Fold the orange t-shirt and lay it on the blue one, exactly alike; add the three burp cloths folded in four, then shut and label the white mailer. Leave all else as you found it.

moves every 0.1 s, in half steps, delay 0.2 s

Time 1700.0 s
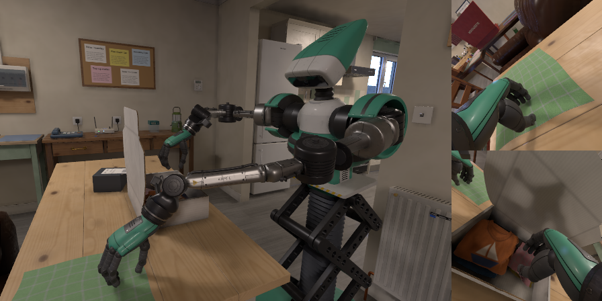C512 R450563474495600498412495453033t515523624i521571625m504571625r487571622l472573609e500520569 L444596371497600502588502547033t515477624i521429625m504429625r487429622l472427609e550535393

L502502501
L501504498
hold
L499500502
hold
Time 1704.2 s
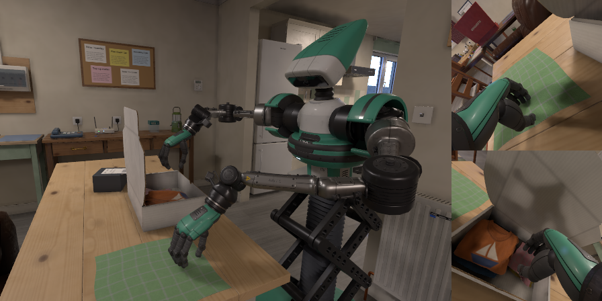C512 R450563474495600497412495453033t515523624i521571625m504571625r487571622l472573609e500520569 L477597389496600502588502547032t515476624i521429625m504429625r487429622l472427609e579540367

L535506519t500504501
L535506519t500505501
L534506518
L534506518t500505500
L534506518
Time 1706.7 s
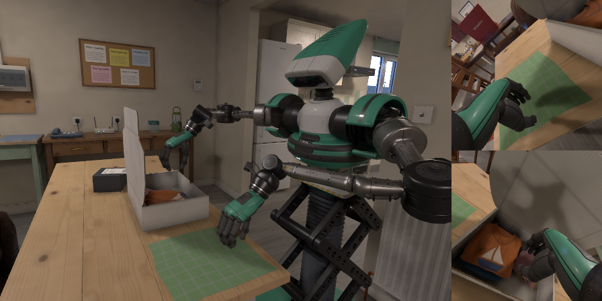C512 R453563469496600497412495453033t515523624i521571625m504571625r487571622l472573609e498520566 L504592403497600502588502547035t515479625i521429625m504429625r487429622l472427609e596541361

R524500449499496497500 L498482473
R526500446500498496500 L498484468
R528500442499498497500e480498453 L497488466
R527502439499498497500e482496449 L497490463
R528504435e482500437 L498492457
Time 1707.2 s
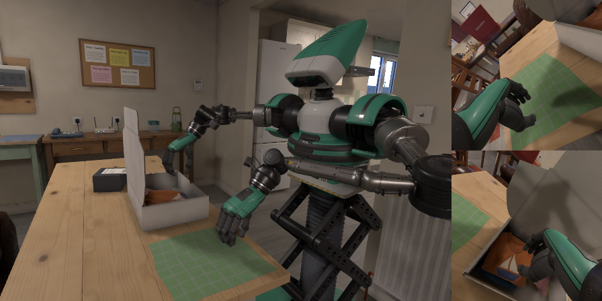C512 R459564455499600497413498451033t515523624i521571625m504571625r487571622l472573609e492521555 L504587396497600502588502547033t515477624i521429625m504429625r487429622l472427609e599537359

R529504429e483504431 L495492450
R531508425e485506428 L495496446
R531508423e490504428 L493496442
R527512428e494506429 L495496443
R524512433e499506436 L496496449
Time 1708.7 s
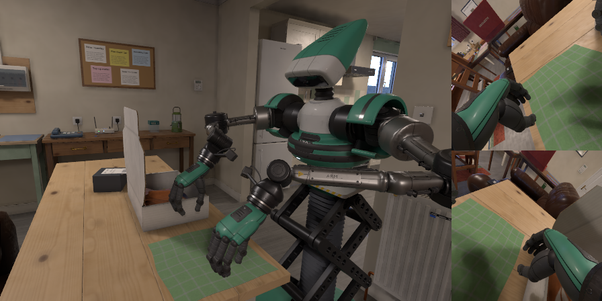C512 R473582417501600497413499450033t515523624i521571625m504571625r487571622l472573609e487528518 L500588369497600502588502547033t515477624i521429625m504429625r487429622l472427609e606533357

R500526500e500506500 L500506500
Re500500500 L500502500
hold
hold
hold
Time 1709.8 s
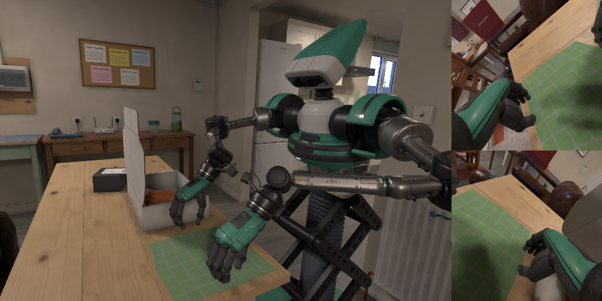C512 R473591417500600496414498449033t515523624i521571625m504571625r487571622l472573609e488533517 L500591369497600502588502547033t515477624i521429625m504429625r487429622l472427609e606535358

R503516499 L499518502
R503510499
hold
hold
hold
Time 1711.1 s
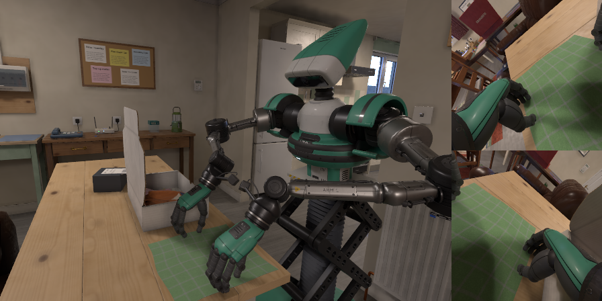C512 R474597416500600496414498449033t515523624i521571625m504571625r487571622l472573609e489536516 L500597370498600502588501547033t515477624i521429625m504429625r487429622l472427609e605537358

L500508500
R500508500t500499500 L500510500
Lt500500501
L500508500500500500500
hold
R500508500t500498501
Lt501500500
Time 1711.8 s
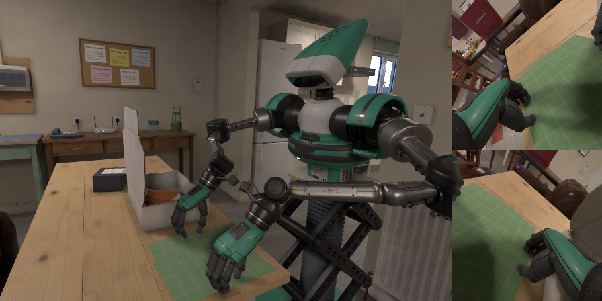C512 R474597416500600496414498449032t515523624i521571625m504571625r487571622l472573609e489536516 L500597370497600502588501547033t514477624i521429625m504429625r487429622l472427609e605537358

hold
Lt502501500
hold
Rt500502500i500498500m500497500r500497500l500497500 Lt501497500i500503500m500502500r500503500l500503500
Rt500505500i500496500m500495500r500495500l500495500 Lt501495500i500505500m500504500r500505500l500505500
Ri500496500r500495500 Li500505500m500504500r500505500l500505500
Ri500495500m500495500r500495500l501494500 Lt501495500i500505500m500505500r500505500l500505500
Rt501505500i500495500m500495500r500495500l501494500 L499508497t500495500i500505500m500505500r500505500l500505500
Rt501505500m500495500r500495500l500494500 Li500505500r500505500l500505500
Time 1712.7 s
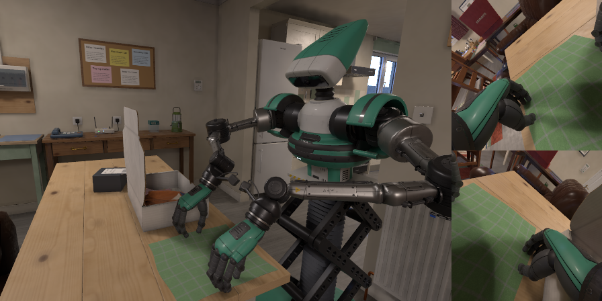C512 R475597417500600496414498449026t514526625i521567625m504566625r487567622l472569609e489536516 L500597370497600502588501547026t515475624i521434625m504433625r487433622l472431609e605537358

Rt501506500i500495500m500495500r500495500l500495500 Lt500495500i500505500m500505500r500506500l500505500
R497508501t500506500i500495500m500495500r500495500l500494500 Lt500495500i500505500m500505500r500506500l500505500
Rt500506500i500495500m500495500r500495500l500494500 Lt500495500i500505500m500505500r500506500l500505500
Rt500506500i500495500m500495500r500495500l500494500 Lt500494500i500506500m500505500r500506500l500505500
Rt500506500i500495500m500495500r500495500l500494500 Lt500494500i500506500m500505500r500506500l500505500
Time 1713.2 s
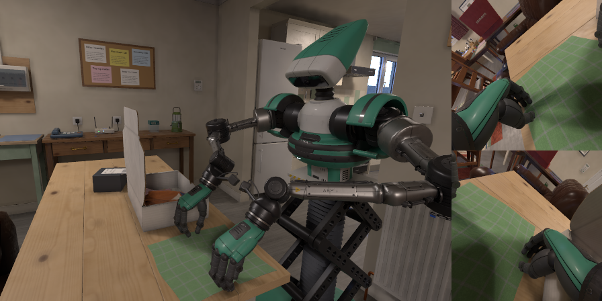C512 R475597417500600496414498449013t515531625i521560625m504559625r487559622l472560610e489536516 L500597370497600503588501547015t515470625i521441626m504440625r487442622l472439609e605537358

Rt500507500i500495500m500495500r500495500l500494500 Lt500494500i500506500m500505500r500506500l500505500
Rt500507500i500495500m500495500r500494500l500494500 Lt500493499i500506499m500505500r500506500l500505500
Rt500507500i500494500m500495500r500494500 Lt500493499i500506498m500505500r500505500l501505500
Rt500508499i500494499m500494500r500495500 Lt500493500m500505500l501505500
Rt500507499i500495499 Lt500498500i500504499m500505500
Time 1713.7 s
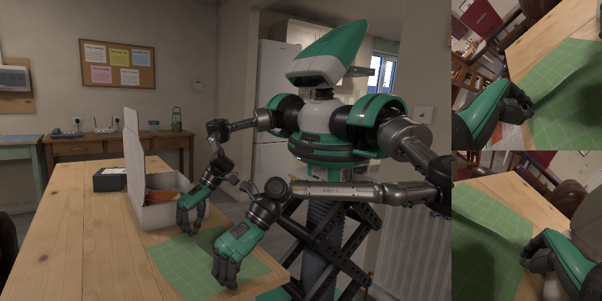C512 R475597417500600496414498449000t515539625i521553626m504551626r487551622l472550610e489536516 L500597370497600502588501547001t515464625i521449626m504447625r487451622l472447609e605537358

Rt501511496i499494498m501497498 Lt501490497i499505499m500503499
Rt503526489i498486494m501494496 Lt503475490i498514495m501506497
Rt505538480i498480490m501491494 L501508498t505462481i497521490m501509494
Rt506539479i498478489m501490494 Lt506460478i497523488m501510494
Li497523489
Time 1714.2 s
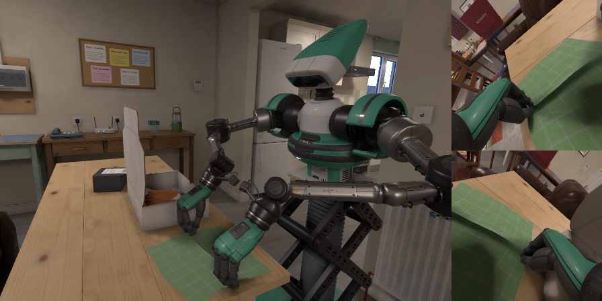C512 R474597417500600496414498449000t514543625i519551626m504548625r487547622l472549610e489536516 L500597370497600502588502547000t515462625i522450626m504452625r487453622l473451609e605537358

R500508500t507535480 L501508498t506460478
Rm502491495
Rt506533481
L501510498
hold
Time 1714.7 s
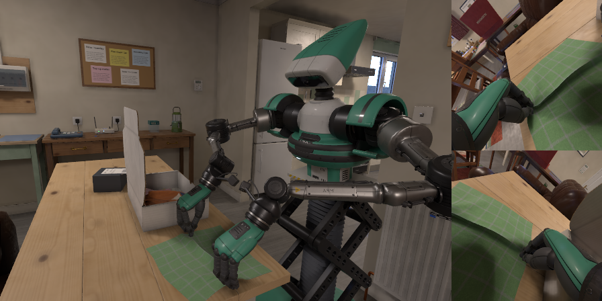C512 R474597417500600496414497450000t515548623i522551626m505547625r487547622l472549610e489536516 L499597370497600502588502547000t514462625i521450626m505453625r487453622l473451609e605537358

hold
hold
hold
L501508498
hold
hold
hold
L501510498
hold
hold
L501508498
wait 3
R501500498 L502500497
R503490499501500498500 L504492498
R503478499501500498500 L503480499
R502468501501500498500 L502470501500502500500
R503468502499500497500 L502468501503502499500
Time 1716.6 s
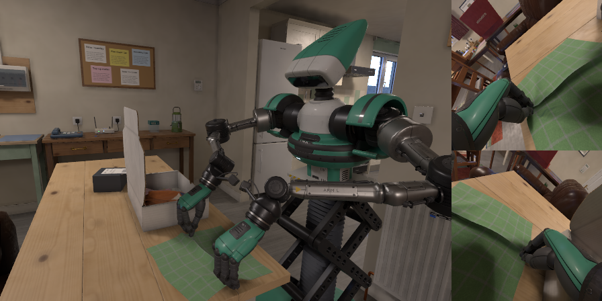C512 R474597416500600496414498449000t516548624i523552626m507547625r487547622l472549610e489536516 L500596369497600502588501547000t514461625i521450626m505453625r487453622l473451609e605537358

R503470502499500497500 L502470501503502499500
R501474503499500497500t499499499i498496499m497502500r500504500l500504500 L503474499503502499500
R501478503499500497500t499498499i499498499m497503500 L503478499503502499500
R502486501t499496499i499498499m497504501 L500486500
Rt499500499i500496499m498503501
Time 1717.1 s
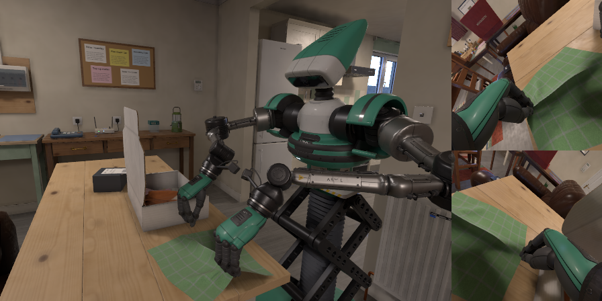C512 R475588417502600496414500450000t516548624i523553626m506547625r487548622l472550610e488533517 L500589370498600504589500546000t514461625i521450626m505453625r487453622l473451609e606534358

Ri500497499
Rt500502499
Ri499498499
Rt500501499
Rt501503499m501500500
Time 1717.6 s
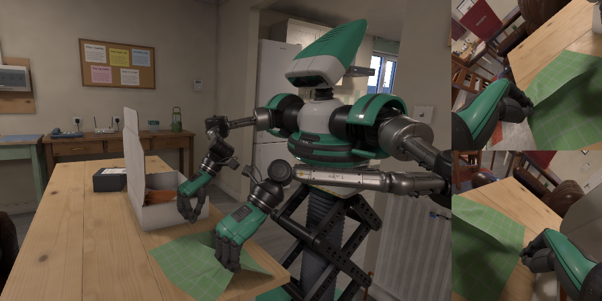C512 R475587417503600496414500450000t514543623i522550626m503551625r487551622l472553610e488532518 L500587370498600505589500545000t514461625i521450626m505453625r487453622l473451609e607534357

Rt501503499m501499500
hold
R499500497t501501499i501503501m500501500r500502500l500502500
R496502495502502501500t501492501i501512503m499509501r500509500l499508500
R494504491501504503500t501482501i501519502m499516501r500516501l500517500
R494504491t501480501i501521501m500517500r500518500l500517500
R495506492501502503500i499515500m501512499
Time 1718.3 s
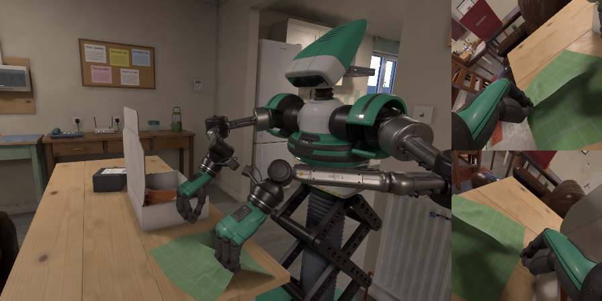C512 R475587416503600496413500450000t513541623i522551626m503553626r487554622l472555610e488533517 L500587370498600505589500545000t514461625i521450626m505453625r487453622l473451609e607534357

R495508492i499508499m501507499l501506499
R496512491t500498500i499502499
R498516492i500500498
R499516495e501500494
R499516497t501501500i500500499
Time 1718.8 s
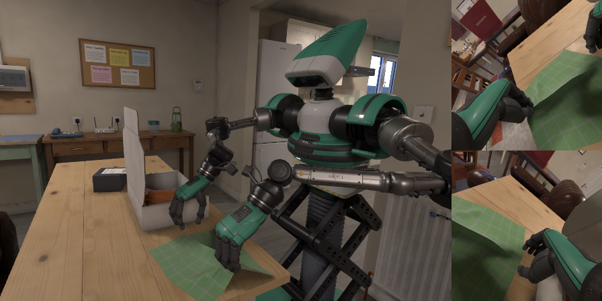C512 R473589414501600497413499452035t514521624i522572627m504571625r487571622l472573609e489534514 L500587370498600505589500545000t514461625i521450626m505453625r487453622l473451609e607534357

R501514498i499499500
R503514499
R500514500
R500512500
R500508500
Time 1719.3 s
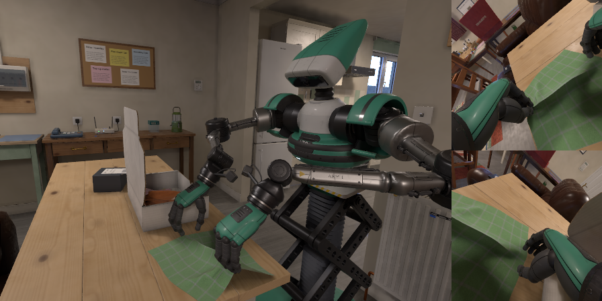C512 R473594413501600496413499452034t515522624i521571626m504571625r487571622l472573609e489535512 L500587370498600505589500545000t514461625i521450626m505453625r487453622l473451609e607534357

hold
hold
hold
R502500501
R502504501
R500508500
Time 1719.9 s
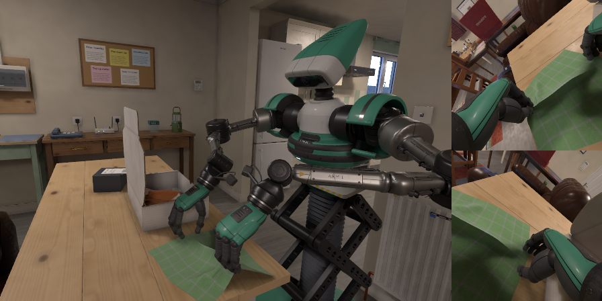C512 R473596413501600496413499452034t515522624i521571626m504571625r487571622l472573609e490536512 L500587370498600505589500545000t514461625i521450626m505453625r487453622l473451609e607534357

R500508500
R500506500
R500506500
R502508501
R502510501
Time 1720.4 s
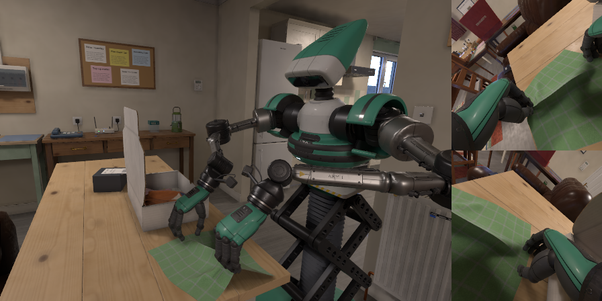C512 R473597413501600496413499452034t515522624i521571626m504571625r487571622l472573609e490536512 L500587370498600505589500545000t514461625i521450626m505453625r487453622l473451609e607534357

Rm501500500
R500508500t500501501
hold
Rt501501501
L500500500
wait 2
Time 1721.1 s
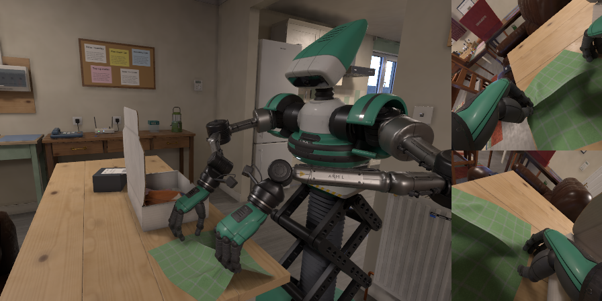C512 R473597413501600496413499451033t514523625i521571626m505571625r487571622l472573609e490537512 L501587370498600505589500545000t514461625i521450626m505453625r487453622l473451609e607534357

Rt501505500i500496500m499498500r500497500l500497500
Rt501507500i500494500m499496500r500494500l500494500
Rm500495500
Rt501507499i500494499m500495500r500494500l500495500
Rt501507499i500494500m500495500r500494500l500495500
R499508502m500495500r500494500
Rt500505500i500496500m500495500r500494500l500496500
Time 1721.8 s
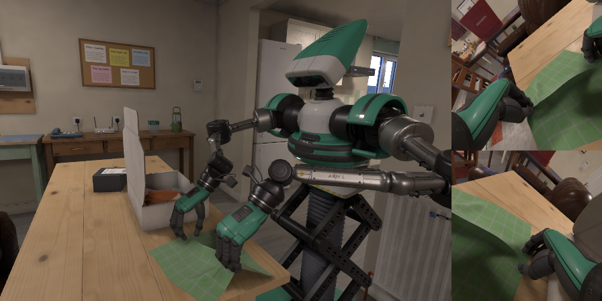C512 R473597413501600496413499451023t515527625i521565625m504566625r487565622l472568609e490537512 L501587370498600505589500545000t514461625i521450626m505453625r487453622l473451609e607534357

Rt500504500i500494500m500495500r500494500l500496500
R499508502t500504500m500495500r500494500l500496500
Rt500505500i500495500m500495500r500494500l500496500
Rt500505500i500494500m500495500r500494500l500496500
Rt500505500i500494500m500495500r500494500l500496500
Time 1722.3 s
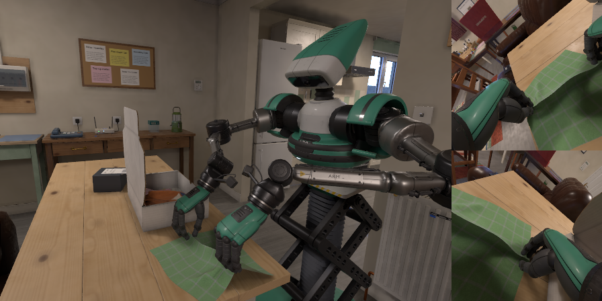C512 R473597413501600496413499451010t515532625i521556626m504559625r487556622l472561609e490537512 L501587370498600505589500545000t514461625i521450626m505453625r487453622l473451609e607534357

Rt500506500i500493499m500495500r500494499l500495500
Rt500506499m500495500l500495500
R499510502t500502500m500495500l501495500
Rt500505499i500498499m500499500l501495500
R499510502t501519494i499491497m500497498
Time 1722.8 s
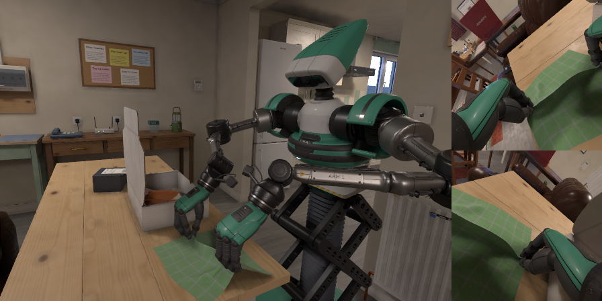C512 R473597413501600496413499451000t515536625i521550626m504551625r487547621l472554609e490537512 L501587370498600505589500545000t514461625i521450626m505453625r487453622l473451609e607534357

R499508502t503532486i498483493m501494496
Rt505541478i497478489m501490494
R499508502
hold
R499508502
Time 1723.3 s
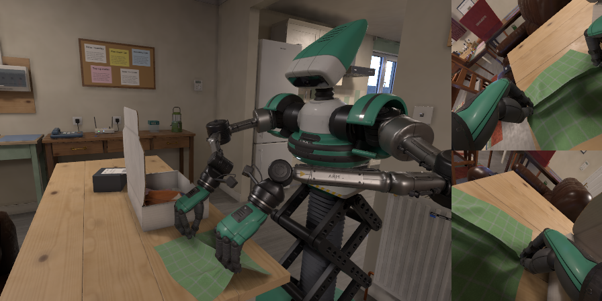C512 R473597413501600496413499451000t514539625i521550625m504549625r487547621l473549609e490537512 L501587370498600505589500545000t514461625i521450626m505453625r487453622l473451609e607534357

Rt506538479
hold
R499510502
hold
hold
hold
R499508502
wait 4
R499510502
hold
hold
R499502502
R501494503
R501484503
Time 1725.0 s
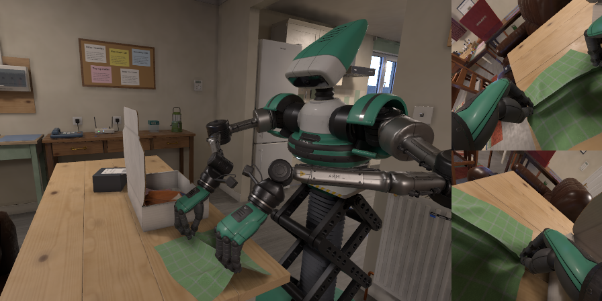C512 R473597413501600496413499451000t514540624i522550626m503549624r487547621l473549609e490537512 L501587370498600505589500545000t514461625i521450626m505453625r487453622l473451609e607534357

R501476503
R501474505500498500500
R503474507498498499500
R503478507499498497500
R504484505
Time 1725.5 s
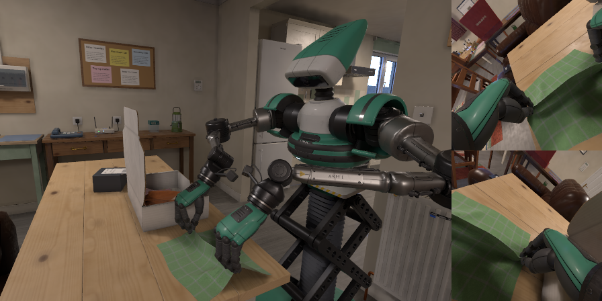C512 R474592414501600496413499451000t514540624i522550626m503549625r487547621l473549609e489535513 L500587370498600505589500545000t514461625i521450626m505453625r487453622l473451609e607534357

R502490504
hold
hold
hold
R503490502499500497500 L500494500
R504480505 L502486501501500498500
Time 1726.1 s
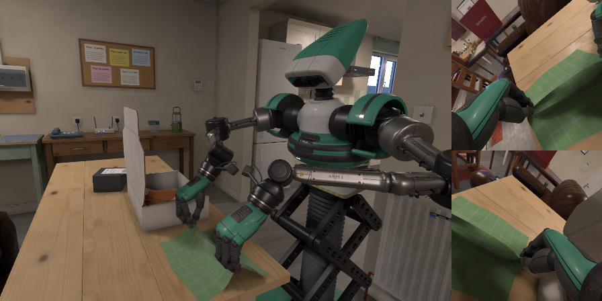C512 R474589415502600496413500450000t514540624i522550626m503549625r487547621l473549609e489534515 L500587370498600505589500545000t514461625i521450626m505453625r487453622l473451609e607534357

R505474508499498497500 L502482501503502499500
R505472508499498497500 L503480502
R506470506499500497500e495482509 L503476502503502499500
R506468506498500496500 L503472502
R508464507 L506468501501500498500
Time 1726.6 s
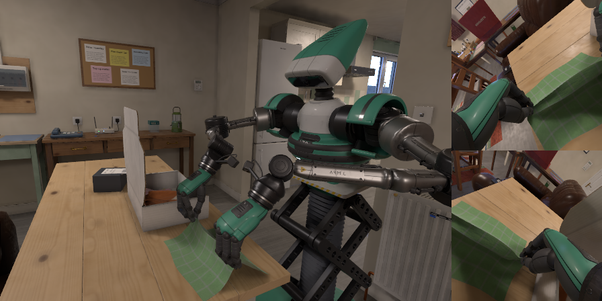C512 R475584416504600495414501449000t514540624i522550626m503549625r487547621l473549609e488532517 L501584370498600506590499545000t514461625i521450626m505453625r487453622l473451609e607533357

R508458507499500497500 L505464503501500498500
R508456507502500497500 L505458503504500498500
R506456506 L508456502
R506460506501500498500 L510456503
R509462505499500497500 L509460505501500498500e504484498
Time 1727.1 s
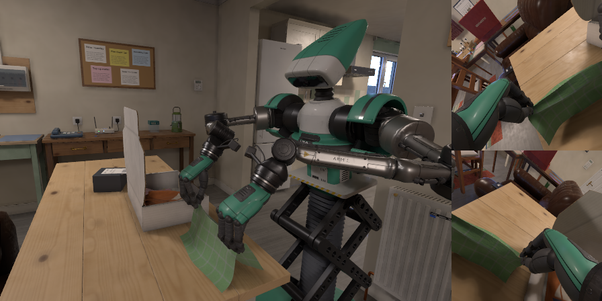C512 R477574417507600495414503449000t514541624i522550626m503549625r487547621l473549609e487528519 L502574371500600508590497544000t514461625i521450626m505452625r487453622l473451609e608530357

R512468507500500496500 L510466506502500497500e504484498
R514474508502500497500 L514474508503500495500e504486498
R517480510503500495500 L517480510503500495500
R521482512503500495500 L522482511503500495500
R525486513503500495500 L525484513503500495500
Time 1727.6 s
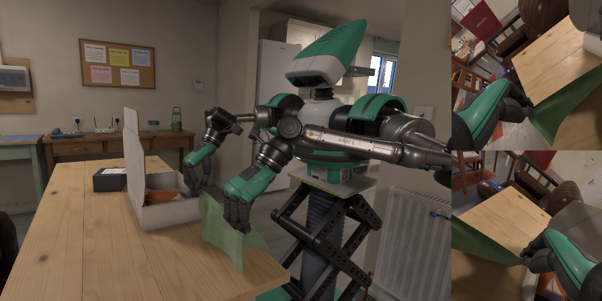C512 R480565419510599495414506449000t514541624i522550626m503549625r487547621l473549609e487524519 L505565372502599510590494544000t514461625i521450626m505452625r487453622l473451609e608526356

R527488514503500495500e499490506 L527490514503500495500
R526492516503500495500e499490506 L525494513503500495500
R522494513 L523494512
R514498508501500498500 L514496508
R503498502501500498500 L505498503501500498500
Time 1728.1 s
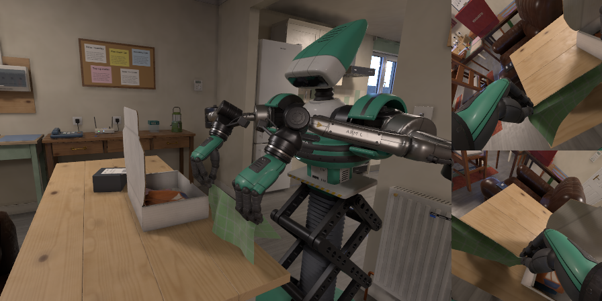C512 R487561423514599498414511450000t514541624i522550626m503549625r487547621l473549609e486522521 L512561376506599513589489544000t514461625i521450626m505452625r487453622l473451609e612524356

R500500500 L500500500
hold
hold
hold
hold
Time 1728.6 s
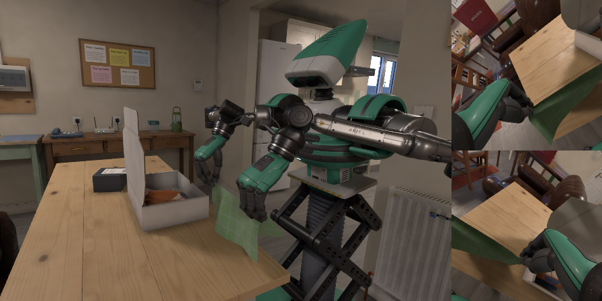C512 R488561424515599498414513450000t514541624i522550626m503549625r487547621l473549609e486522521 L513561377507599513589488544000t514461625i521450626m505452625r487453622l473451609e613524356

hold
hold
hold
hold
hold
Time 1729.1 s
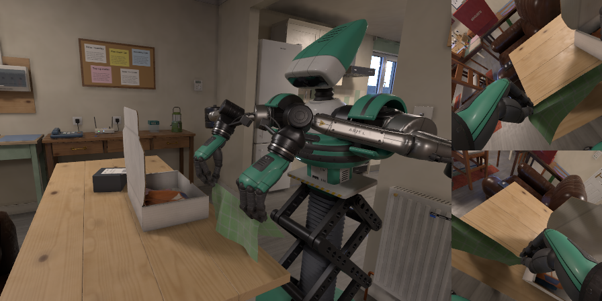C512 R488561424516599498414513450000t514541624i522550626m503549625r487547621l473549609e486522521 L514561377507599513589488544000t514461625i521450626m505452625r487453622l473451609e613524356

hold
hold
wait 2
R502498501 L502500501
R510500506 L510500506501500498500
R519500511501500498500 L519500511
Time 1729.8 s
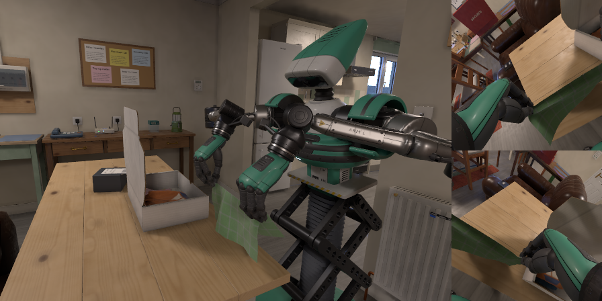C512 R488561424516599498414513450000t514541624i522550626m503549625r487547621l473549609e486522521 L513561377507599513589488544000t514461625i521450626m505452625r487453622l473451609e613524356

R524500515502500497500 L524498515500502496500
R527500517505500496500 L528500515501502494500
R531502519505502496500 L532500517503500495500
R534502518503502495500 L534502518503500495500
R532502520504500493500 L535502519504500493500
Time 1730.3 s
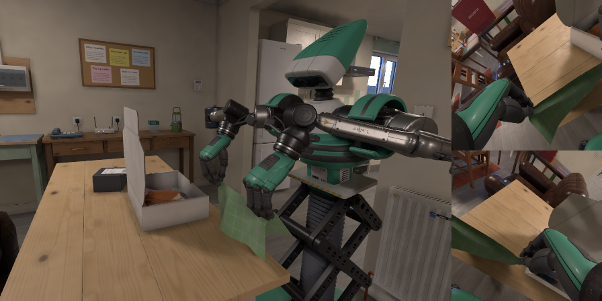C512 R494561427517598500415515450000t514541624i522550626m503549625r487547621l473549609e486522522 L519561380510598514589485543000t514461625i521449626m505452625r487453622l473451609e616524356

R534502521504500493500 L535504519504500493500
R534504521504500493500 L534504521502500492500
R535506519504500493500e500498504 L535506519502500492500
R535508519504500493500 L534508518504500493500
R534508518504500493500 L534508518504500493500
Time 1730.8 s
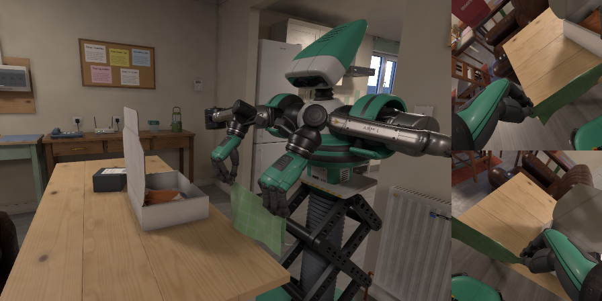C512 R502562431522597502415521451000t514541624i522550626m503549625r487547621l473549609e486524523 L527562384515597517588479543000t514461625i521449626m505452625r487453622l473451609e622522356

R530508516504500493500 L532508517504500493500
R527508517504498493500 L527506517504500493500
R524508515503498495500 L524506515504502493500
R521506512503500495500 L522506511
R512502507 L512504507501500498500
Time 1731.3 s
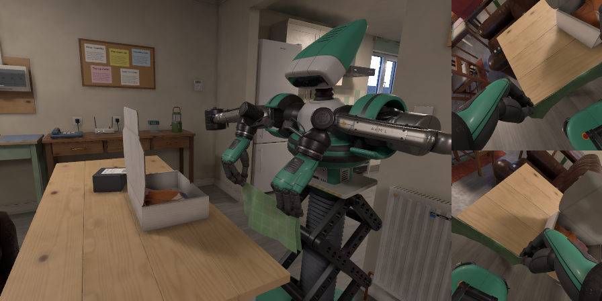C512 R512564437529596506417528452000t514541624i522551626m503549625r487547621l473549609e486525524 L537564390522596520586472542000t514461625i521449626m505452625r487453622l473451609e627521357

hold
R500500500 L500500500
hold
hold
hold
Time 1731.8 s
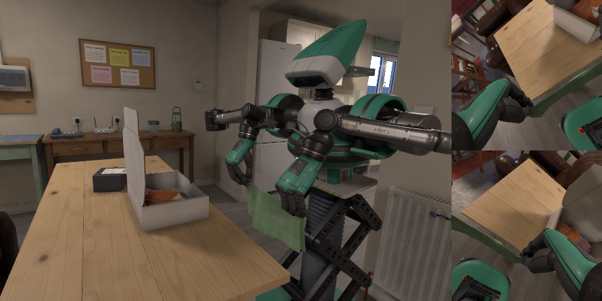C512 R515565438531595508418531452000t514541624i522551626m503549625r487547621l473549609e486525525 L540565391523595521586470542000t514461625i521449626m505452625r487453622l473451609e629521357

hold
hold
hold
hold
hold
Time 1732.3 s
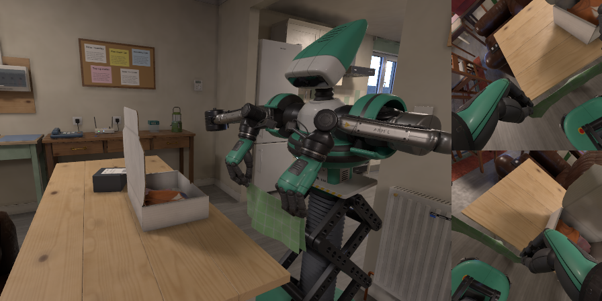C512 R515565438531595508418531452000t514541624i522551626m503549625r487547621l473549609e486525525 L540565391523595521586470542000t514461625i521449626m505452625r487453622l473451609e629521357

hold
hold
hold
hold
hold
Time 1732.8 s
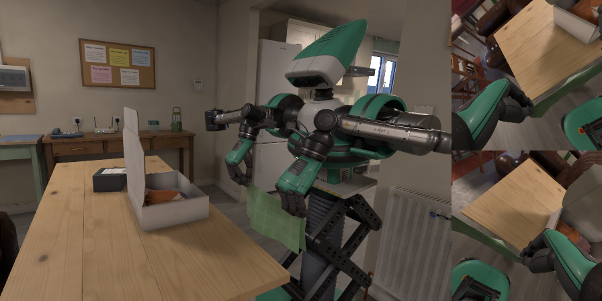C512 R515565438531595508418531452000t514541624i522551626m503549625r487547621l473549609e486525525 L540565391523595521586470542000t514461625i521449626m505452625r487453622l473451609e629521357

hold
hold
hold
hold
hold
hold
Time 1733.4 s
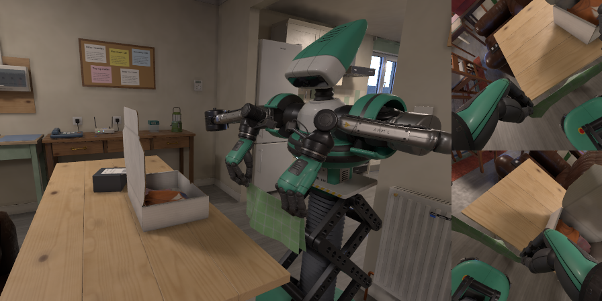C512 R515565438531595508418531452000t514541624i522551626m503549625r487547621l473549609e486525525 L540565391523595521586470542000t514461625i521449626m505452625r487453622l473451609e629521357

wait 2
R502510501 L500510500
R503520499 L500520500
R501524498501500503500 L501524498
R500524500 L503524499
R502526501499500502500 L502526501
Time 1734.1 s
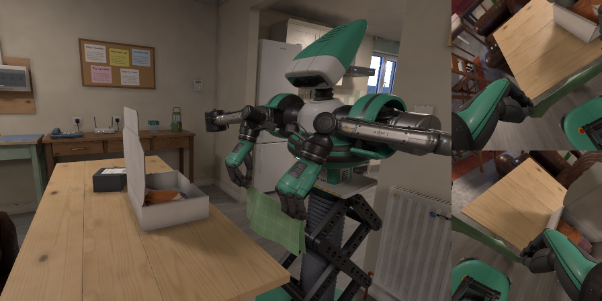C512 R515567438531595508418531452000t514541624i522551626m503549625r487547621l473549609e487526525 L540568391524595521586469541000t514461625i521449626m505452625r487453622l473451609e629521357

R502526501 L500526500497500501500
R498526499498500503500 L498524499498500503500
R495524497 L497522498498500503500
R490522494497500505500 L490522494497498505500
R480520490497500505500e501500503 L480522490497500505500
